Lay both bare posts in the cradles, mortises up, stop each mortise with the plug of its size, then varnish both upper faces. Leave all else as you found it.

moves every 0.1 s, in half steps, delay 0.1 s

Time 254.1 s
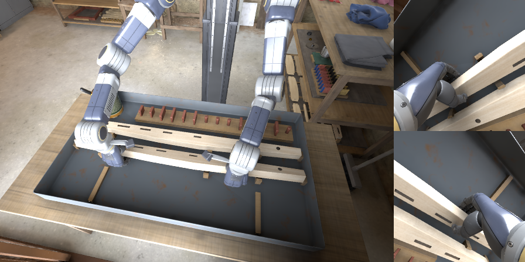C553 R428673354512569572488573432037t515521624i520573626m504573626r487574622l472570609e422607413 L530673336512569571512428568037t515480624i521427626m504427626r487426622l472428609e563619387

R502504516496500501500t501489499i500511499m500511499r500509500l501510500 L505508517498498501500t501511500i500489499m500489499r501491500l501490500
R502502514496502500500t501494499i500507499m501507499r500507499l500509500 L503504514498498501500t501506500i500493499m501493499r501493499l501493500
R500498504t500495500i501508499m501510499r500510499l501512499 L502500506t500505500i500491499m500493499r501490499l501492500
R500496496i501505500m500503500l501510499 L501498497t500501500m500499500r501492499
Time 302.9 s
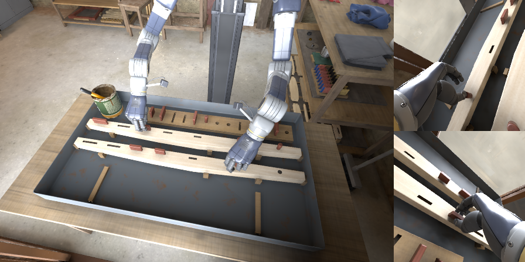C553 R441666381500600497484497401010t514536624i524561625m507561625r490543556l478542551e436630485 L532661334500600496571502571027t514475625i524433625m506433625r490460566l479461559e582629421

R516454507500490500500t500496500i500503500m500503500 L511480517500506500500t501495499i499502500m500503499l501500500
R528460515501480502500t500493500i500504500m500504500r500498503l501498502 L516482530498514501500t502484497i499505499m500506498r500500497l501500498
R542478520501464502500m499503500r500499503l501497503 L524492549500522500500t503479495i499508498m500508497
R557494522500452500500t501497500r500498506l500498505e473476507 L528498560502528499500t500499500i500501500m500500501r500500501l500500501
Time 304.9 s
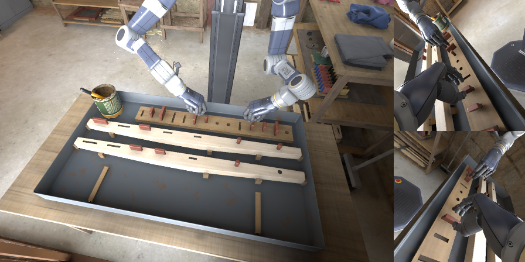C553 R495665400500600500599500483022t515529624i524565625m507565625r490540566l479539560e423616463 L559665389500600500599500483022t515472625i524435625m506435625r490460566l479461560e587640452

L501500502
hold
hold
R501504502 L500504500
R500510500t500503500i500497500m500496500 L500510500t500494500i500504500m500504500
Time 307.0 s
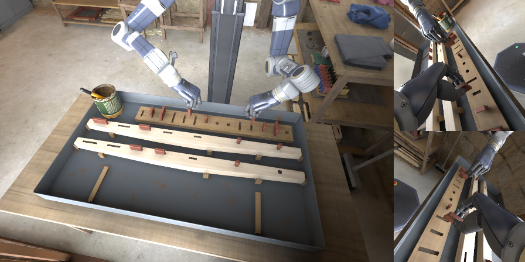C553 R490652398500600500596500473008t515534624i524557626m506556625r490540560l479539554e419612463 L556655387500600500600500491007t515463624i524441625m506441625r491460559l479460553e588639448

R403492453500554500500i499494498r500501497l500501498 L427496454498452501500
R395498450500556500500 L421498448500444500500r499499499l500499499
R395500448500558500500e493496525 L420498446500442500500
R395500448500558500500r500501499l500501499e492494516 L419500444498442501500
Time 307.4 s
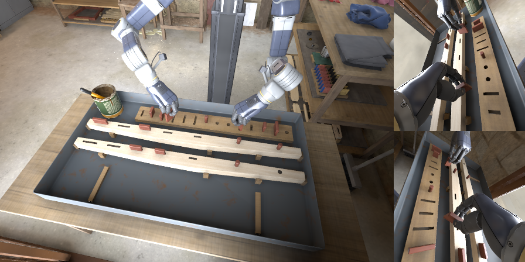C553 R467650387501600500577500436008t515534624i524557626m506556625r490541557l479540552e417612471 L539654376500600501596499529007t515463624i524441625m506441625r490458557l478459552e586638445

R395498450499558503500e494494507 L417500445498442501500r500498499l500500499
R395498450499558503500e497494499 L418500447498442501500
R397498449498558501500r499501499l500501499e496494491 L420500446498442501500e478482451
R397500449500558500500e496492480 L419500444498442501500
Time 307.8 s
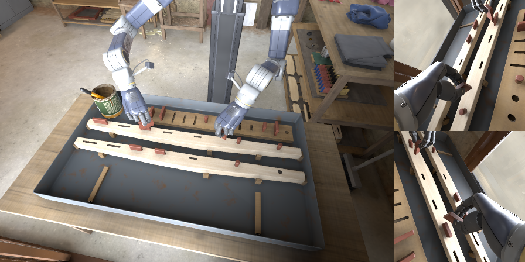C553 R443650375500600500541500409008t515534624i524557626m506556625r490541557l478541551e416610473 L521654364500600501574499567007t515463624i524441625m506441625r490457556l478459551e583636437

R397500447501558502500e495488472 L419500444497442499500
R399498448499556503500e497486467 L420500446497444499500
R416504456499548503500e500490468 L425498448498448501500
R435510466499538503500e502494469 L434498455498452501500
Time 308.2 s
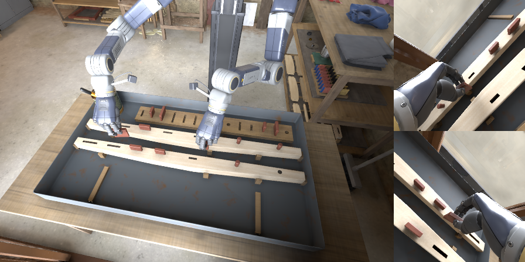C553 R420651363501600500499500400008t515534624i524557626m506556625r490542556l478542551e415608468 L503654352500600501540499592007t515463624i524441625m506441625r490457556l478459551e573630424

R461514479499524503500e504498479 L455498469497464499500
R484514492498510501500 L474498483497480499500
R497508499 L491498493498490501500
hold
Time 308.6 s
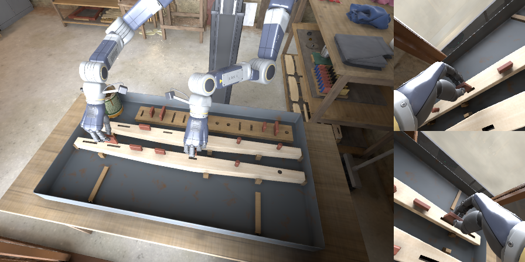C553 R412654359501600500483500401008t515534624i524557626m506556625r490542556l478542551e416607463 L493654345500600500518499598007t515463624i524441625m506441625r490457556l478459551e561622416

R505498502501500502500 L503500501
hold
R503498501
hold
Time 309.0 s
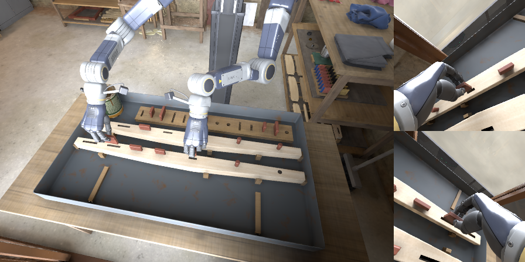C553 R412654359500600500483500401008t515534624i524557626m506556625r490542556l478542551e416607463 L493654345500600500517500599007t515463624i524441625m506441625r490457556l478459551e560622416

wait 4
L504498500
hold
hold
hold
R502502499 L504502505496502501500
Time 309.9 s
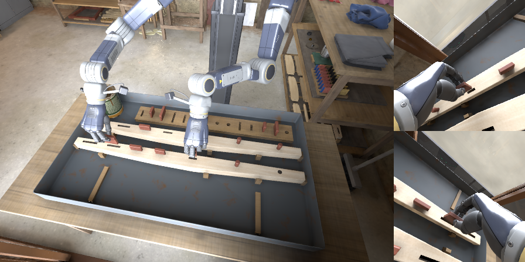C553 R412654359500600500483500401008t515534624i524557626m506556625r490542556l478542551e416607463 L493654345500600500517500599007t515463624i524441625m506441625r490457556l478459551e560622416

R501506497502498499500 L504508505493502503500
R502512499504498499500 L504516505491502504500
R502518499502498499500 L504522505491502504500
R504518499 L504518505
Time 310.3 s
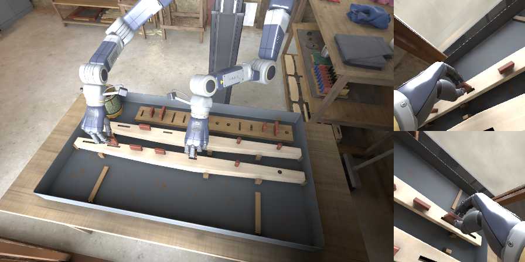C553 R412656359501600502484502401008t515534624i524557626m506556625r490542556l478542551e416607462 L493656345498600496518505598007t515463624i524441625m506441625r490457556l478459551e562624418

R503514501 L503514503t502487496i498507497m500506498
R501512502 L503512501
R501510502 L503512501
R501508502 L503508501
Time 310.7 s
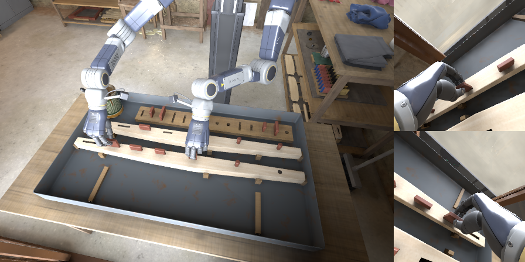C553 R412660358501600502485502401007t515534624i524557626m506556625r490542556l478542551e417609462 L494660345497600493519507598007t515463625i523441625m506441625r490457556l478459551e564626420

R501508504 L501508502
hold
R503506501
hold
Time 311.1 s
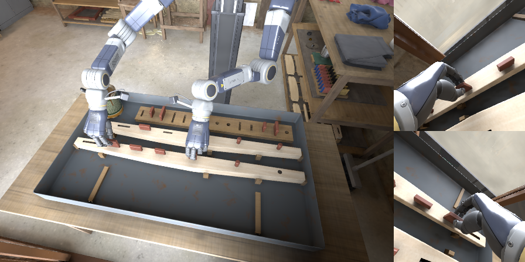C553 R412660358501600501485501401007t515534624i524556626m506556625r490542556l478542551e418609462 L494661345497600493519507598007t514463624i523441625m506441625r490457556l478459551e564626420

hold
R501508504t501515495i498493497m499492496r500501500 L503508503t503483494i499508497m499508496r500500501
R501512504t502526489i497487494m499487493r500501501l501499501 L503512503t504473488i498514495m499513494r500501501l501500501
R501520504t504533484i497484492m499483491 L503518503t505465483i497518493m499517492
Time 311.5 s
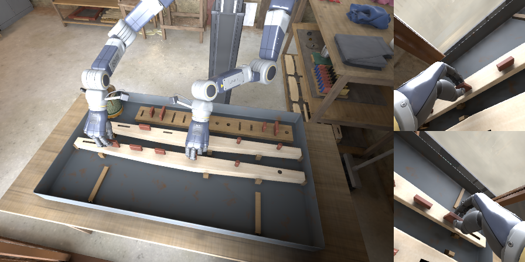C553 R412661358501600501485501401007t515534624i523556625m506556625r490542556l478542551e418609462 L494661345497600493519507598007t515463624i523441625m506441625r490457556l478459551e564626421

R501526504503500501500t504533484r500501500 L501526504t505465483
R503534503t504533484i497483493l500501500 L501532504t505466482m499517491
R501536504m502483491r500500499l500501499 L503534503i498518492r500499499l500500499
R502530506 L503528503
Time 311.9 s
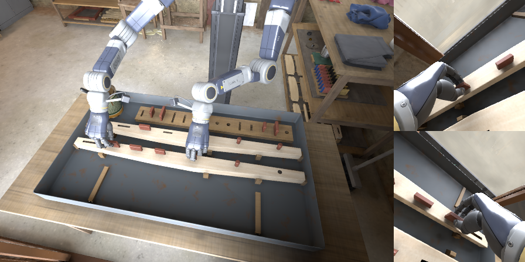C553 R412664358500600501485501401006t515535624i525556625m502555625r490543557l478541552e419610461 L494664346497600492519508598006t515462624i522441625m506442625r490458557l479459552e564627421

R502524506 L503522503
hold
hold
Rt501517494i497491497m501491496
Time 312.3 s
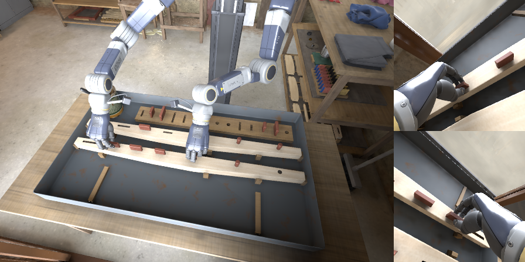C553 R412666358500600501485501401005t515535624i526556625m504555625r490543556l478542551e419611461 L494666346497600492519508598005t515462624i523441625m506442625r490457556l478459551e564627421

Rt500501500i500500501m500499500
Rt500499500i500501500m499501500
Rt500498500i500502499m499502500
Rt500497499i500503499m500503499 Lt505465482i497517493
Rt500494500i501508500m500507500r500499502l500499501
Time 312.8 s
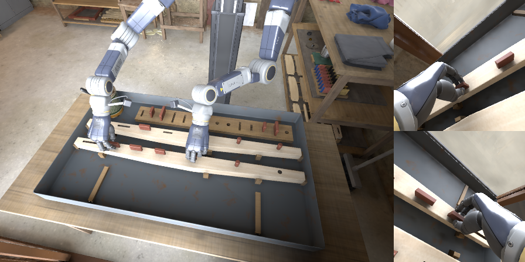C553 R412668359500600502485502401009t515533624i526557625m504557625r490543556l478542551e420611461 L493666345497600492519508598005t515462624i523442625m506442625r490457556l478459551e564627421

Rt500496500i500509500m501507500r500500504l501497503
Ri500509501m502505501r500499503l500499504
Ri498507500r500498506l500499503
Ri497505500r500498505l500499505
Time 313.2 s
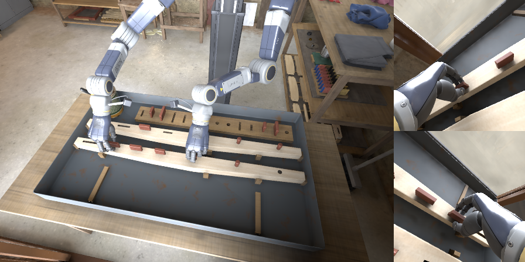C553 R412668359500600502485502401021t515528624i525565625m505564625r490542559l478540553e420612461 L493666345497600492519508598005t514462624i522441625m506442625r490457556l478459551e564627421

R502496499i497503500m501501500r500499505
R502486499t500500501i499498501r500500502l501500504
R502474499i501496501r500500502l501500502e489486500
R500466500i501496500
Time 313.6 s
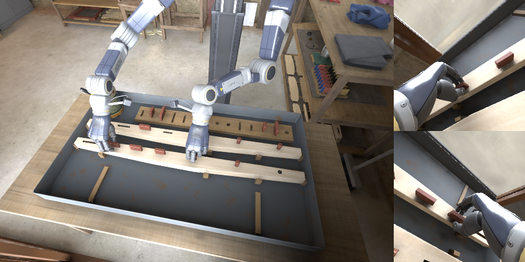C553 R412667359500600502485502401024t515528624i522569625m506565625r490540565l478539559e419611461 L493666345497600492519508598005t514462624i522441625m506442625r490457556l478459551e564627421

R501466504
R504470511
R506478519
R505490522
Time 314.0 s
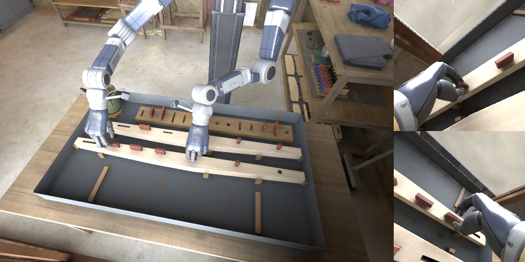C553 R412660360500600502485502401022t515528625i523565625m507565625r490540566l479539560e417609463 L493666345497600492519508598005t514462624i522441625m506442625r490457556l478459551e564627422

R506502519
R504512509
R501516504
R503518501
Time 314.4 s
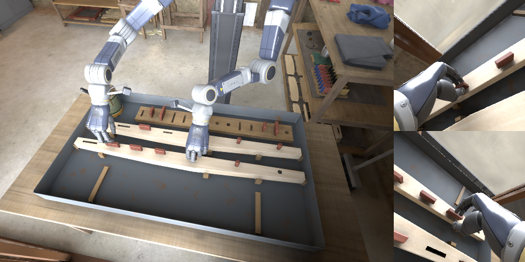C553 R413660364500600502485502401022t515528625i523565625m507565625r490540566l479539560e417610466 L493666345497600492519508598005t514462624i522441625m506442625r490457556l478459551e564627422

R503518501
R501522504
R501524504
Ri501503502
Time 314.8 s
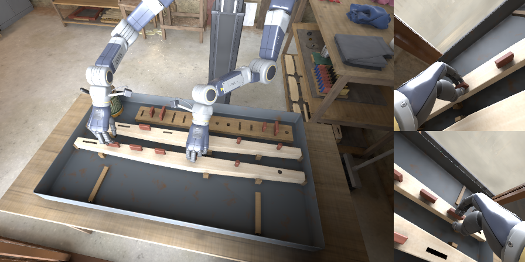C553 R413661363500600501485501401020t515528625i523563624m506563624r490540566l479539560e418611467 L494666346497600492519508598005t514462624i522441625m506442625r490457556l478459551e564627421

Ri501504502m500503502
Ri501505502m500504502
Ri501506502
R502522506i501507502m500505502 Lt502482493i499509497m500509496
R502518506 L503514503t499500500i500501500m500501500
R502508506i501508503 L504500505t500501500i500499500m500499500
R502492506m500505503 L504478505t500503500i500498500m499498500
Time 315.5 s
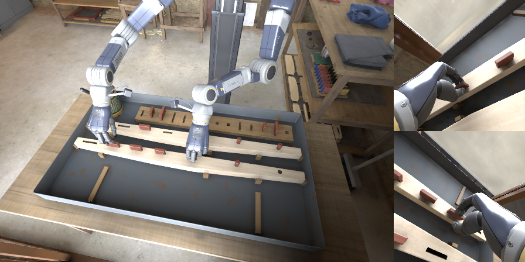C553 R413661364500600500485500401021t515528625i523563625m506565625r490540566l479539560e418612467 L494666346497600493519508598008t514463624i523440626m506440625r490457556l478459551e564627421

R506482509504494499500i502508502e489486504 L504460509502502499500t500504499i499497499m500497499
R512480519502484499500i501504500m500501500 L506454521500506500500t500510500i500493500m500493500r500501502l500501501
R522484534500472500500i500497499m500498499 L512468536500510500500m500494500r500500504l501502505
R531490546498458501500i499495499m500497499 L517486552502516499500i501497500r500501504l500501504
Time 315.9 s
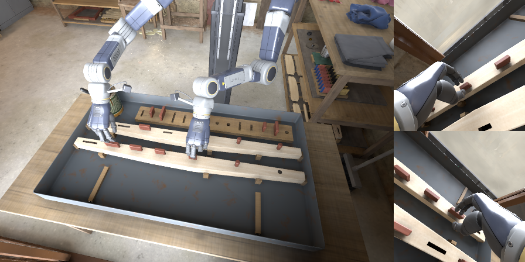C553 R414659366501600502493502400026t515528625i525570627m506568627r490540566l479539560e416610468 L494659349497600494522507597021t514470624i522434625m506434625r490457557l478459551e565627422

R539498553498448501500i499496499m500497499 L518498562501520497500t501502500i501500500r500503504l500501503
R540500557499444498500 L518500566501522497500r500503504l500500502
R541500559499444498500e498498531 L519500568504522499500r500501504
R541500559500442500500 L519500568504522499500r500499503l501500502
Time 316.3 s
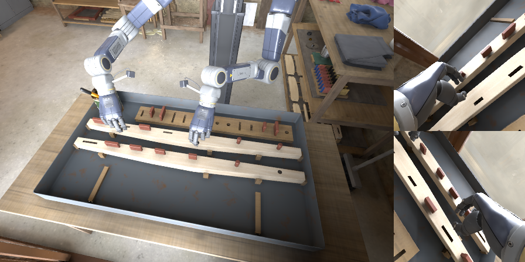C553 R423658378500600501532501405022t515528625i524566626m506565626r490540566l479539560e417612477 L498658362498600495537505593026t515474624i524433625m506432625r490460563l478461556e571633430

R539498560500442500500 L519500568504522499500r500500502
R542498561500442500500 L519502568502522499500r500500502l500500502
R540500561500442500500 L518502566502522499500l500500502
R539500560502442499500 L519500568503522497500
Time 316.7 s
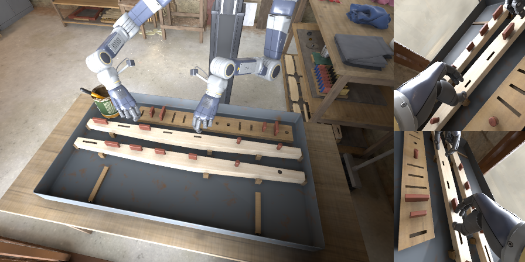C553 R432658391499600500570501429022t515528625i524566626m506565626r490540566l479539560e417611483 L502658378498600497552504585026t515474624i524433625m506432625r490460566l479461558e576638440

R541500559502444499500e493490505 L521500567503522497500
R541500559499444498500e491490506 L518502566504522499500l500500501
R534510553499448498500 L516510560502518499500
R528524543500458500500 L514524550502514499500
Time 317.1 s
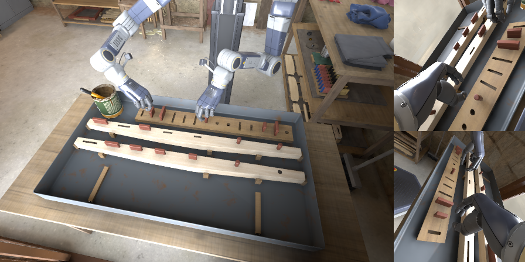C553 R440658404500600499594500465022t515528625i524566626m506565626r490540566l479539560e416610486 L506658392499600499565501576026t515474624i524433625m506432625r490460566l479461559e580640452

R523530530502472499500 L511530532502510499500
R513528516502486499500 L507530517502506499500
R505520507 L505522507
hold
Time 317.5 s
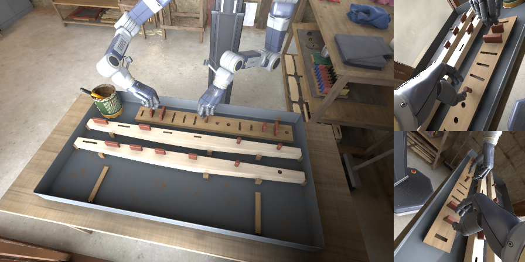C553 R444665409501600500598499483022t515528625i524566626m506565626r490540566l479539560e417612486 L508665398500600500570500571026t515474624i524433625m506432625r490460566l478461560e583641462

hold
L501500502
hold
R503502501 L501502502
R502508499 L503506501
R500514500t500506500i500494500m500494500 L503516501t500493500i500505500m500505500
